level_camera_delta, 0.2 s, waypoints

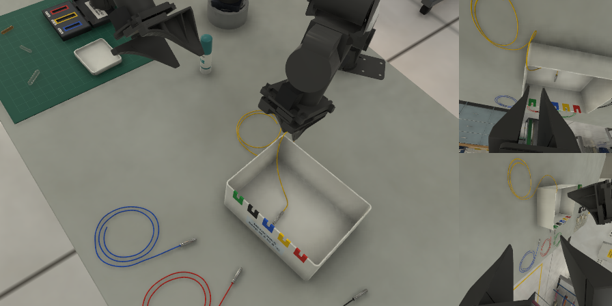R -41 535 546, 50 64 -58, 58 -74 -33, 75. L 146 573 419, -26 93 -26, 69 -1 -72, 20. Camera 1498, 6 84 54, 100 -7 0

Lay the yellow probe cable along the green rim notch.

R500499499501500501500 L500500525498498503499
